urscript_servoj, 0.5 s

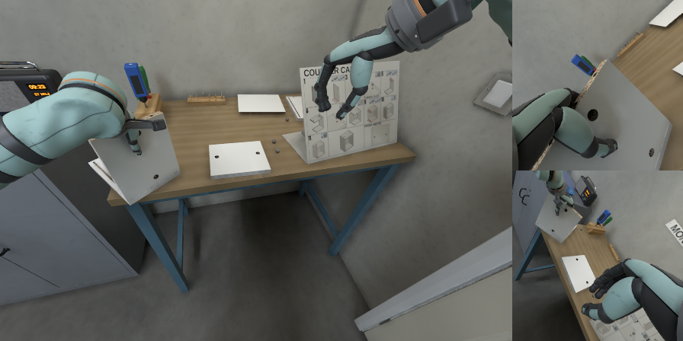R joints 93 84 -33 117 136 -111 72, 438 -217 305, 0 0 -100, 91 42 0, 18, tips 12 24 105, 18 55 105, 4 55 106. L joints 84 50 -50 100 78 -114 107, 626 149 152, 21 5 -98, -96 -20 -21, 36, tips 13 -15 104, 17 -64 105, 3 -63 105. Torso joints 195. Base. Head -14 32. Camera 178 -22 440, 71 -20 -68, -24 -97 4
servoj([1.6304, 1.4619, -0.5770, 2.0376, 2.3712, -1.9352, 1.2638]) # right
rq_move(199) # right
set_thumb([0.012, 0.024, 0.105]) # right
set_index([0.018, 0.055, 0.105]) # right
set_middle([0.004, 0.055, 0.106]) # right
servoj([1.4705, 0.8646, -0.8757, 1.7484, 1.3538, -1.9828, 1.8652]) # left
rq_move(141) # left
set_thumb([0.013, -0.015, 0.104]) # left
set_index([0.017, -0.064, 0.105]) # left
set_middle([0.003, -0.063, 0.105]) # left
set_torso([0.195])
set_base([0.000, 0.000, 0.0000])
set_head([-0.2448, 0.5629])

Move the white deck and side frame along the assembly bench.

set_thumb([0.013, 0.025, 0.105]) # right
set_index([0.018, 0.055, 0.106]) # right
servoj([1.5282, 0.8177, -0.9222, 1.6897, 1.4534, -2.1518, 2.0892]) # left
set_index([0.018, -0.064, 0.105]) # left
set_base([0.000, 0.000, 0.0001])
